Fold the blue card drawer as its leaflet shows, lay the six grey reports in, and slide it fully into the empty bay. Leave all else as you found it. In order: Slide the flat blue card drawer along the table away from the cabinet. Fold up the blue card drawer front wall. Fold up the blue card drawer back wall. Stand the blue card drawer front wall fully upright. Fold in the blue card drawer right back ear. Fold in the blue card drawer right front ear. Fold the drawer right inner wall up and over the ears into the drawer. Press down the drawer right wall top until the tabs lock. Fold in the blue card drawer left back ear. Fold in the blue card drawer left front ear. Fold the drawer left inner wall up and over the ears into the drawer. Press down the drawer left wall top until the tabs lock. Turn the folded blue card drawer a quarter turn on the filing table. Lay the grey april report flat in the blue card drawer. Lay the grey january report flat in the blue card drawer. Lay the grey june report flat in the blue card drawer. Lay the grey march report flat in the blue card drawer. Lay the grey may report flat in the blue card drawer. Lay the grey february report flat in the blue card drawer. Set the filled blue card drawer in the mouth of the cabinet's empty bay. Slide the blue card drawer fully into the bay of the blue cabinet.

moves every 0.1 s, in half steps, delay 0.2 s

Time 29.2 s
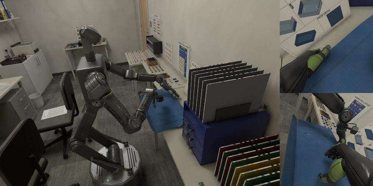C530 R520690522505600507539491592059t515510625i521583626m504584626r488584622l473587609e476658431 L553708559491598480401492508000t564404580i523420604m505416611r486422606l468432591e462653596

R528532504493466502500
R522540504494468501500
R518544503494472501500
R509546502496484499500
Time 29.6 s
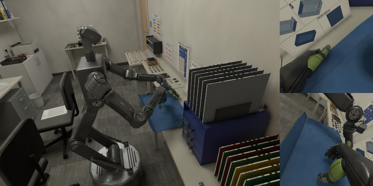C530 R527695523500600503514497599059t515510625i521583626m504584626r488584622l473587609e484653437 L553708559491598480401492508000t564404580i523420604m505416611r486422606l468432591e462653596

R502544501 Lm499499501
R497532498 Li500499500
R495524494
Rt500501500 Li501500500m500500502
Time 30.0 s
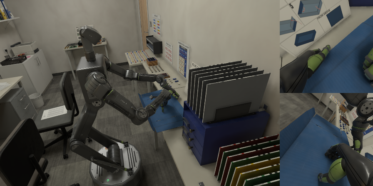C530 R530703524500600501500499600059t515509625i521583626m504582625r488584622l473587609e486653442 L553708559491597480401492508000t564404580i523420605m505416610r486422606l468431592e462653596

Rm499503501 Li501501500
Lm500500503
R495524494i501501500m499504501 Ll500501499
R495526494t500502500 Li500501499
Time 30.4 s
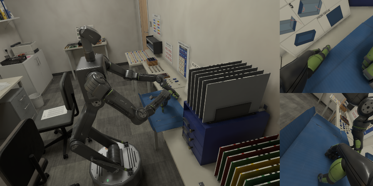C530 R530703524501600500500500600059t515509624i521583625m504582625r488584622l473587609e486653443 L553708559491597480401492508000t564404580i523419606m505415610r486422606l468431592e462653595

R495528494 Ll501501498
Rt500502500m499504501 Lm500501503
hold
Rm500504502 Li500501499l500501499
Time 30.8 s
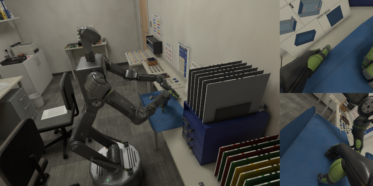C530 R531704524501600500501500600059t515509624i521584625m504583625r488584622l473587609e486653443 L553708559491597480401492508000t564404580i523419606m505415610r486422606l468431592e462653595

Rt500502501
Li500501498m499500503
Rt500503501
R492528494m500505501 L491492498500498503500
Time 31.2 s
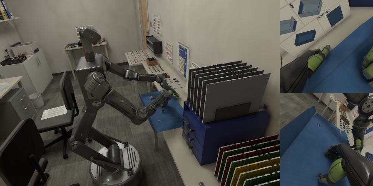C530 R531704524501600500501500600060t515509624i521584625m504583625r488584622l473587609e486654443 L553708559491597479401492508000t564404580i523420605m505416611r486422606l468431591e462653595

Rt499503500 L482480501500496503500m500500503l500502499
L473470499500496500500m500500502l500502499e484500528
R495528494i499500500m499505501 L468466496m500500499
L462470493m500500498
